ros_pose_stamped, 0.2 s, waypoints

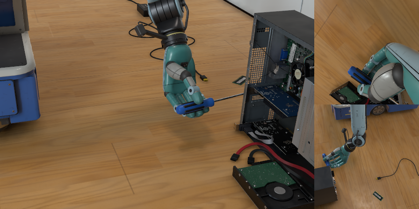R 466 615 94, 96 17 -23, -21 -12 -97, 18, tips 18 38 148, 25 75 149, 4 74 149, -15 72 145, -33 70 130. Camera 1283 236 573, -83 29 -47, 32 95 3
pose: {position: {x: 0.4659, y: 0.6153, z: 0.0938}, orientation: {x: -0.621, y: 0.476, z: -0.418, w: 0.461}}
gripper: {position: 0.0184}
thumb: {thumb_x: 0.0184, thumb_y: 0.0382, thumb_z: 0.1479}
index: {index_x: 0.0251, index_y: 0.0751, index_z: 0.1495}
middle: {middle_x: 0.0041, middle_y: 0.0737, middle_z: 0.1494}
ring: {ring_x: -0.0151, ring_y: 0.0717, ring_z: 0.1447}
little: {little_x: -0.0326, little_y: 0.0702, little_z: 0.1299}

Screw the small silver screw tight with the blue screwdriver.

pose: {position: {x: 0.4651, y: 0.6149, z: 0.0925}, orientation: {x: -0.621, y: 0.477, z: -0.419, w: 0.460}}
gripper: {position: 0.0029}
thumb: {thumb_x: 0.0181, thumb_y: 0.0512, thumb_z: 0.1440}
index: {index_x: 0.0243, index_y: 0.0661, index_z: 0.1464}
middle: {middle_x: 0.0049, middle_y: 0.0682, middle_z: 0.1473}
ring: {ring_x: -0.0143, ring_y: 0.0687, ring_z: 0.1438}
